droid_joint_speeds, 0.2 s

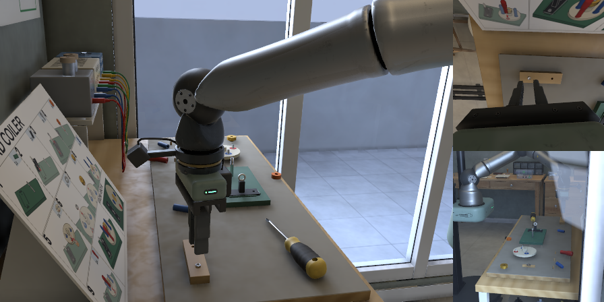R joints -36 61 -65 90 59 68 132, 612 -29 80, 0 0 -100, 12 -99 0, 20. Torso joints 462. Base. Camera 702 558 429, -20 -92 -32, -98 20 3

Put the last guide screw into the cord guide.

[0.00, 0.02, -0.01, -0.01, 0.02, 0.01, 0.00, 0.81, 0.002, 0.000, 0.000, 0.00]
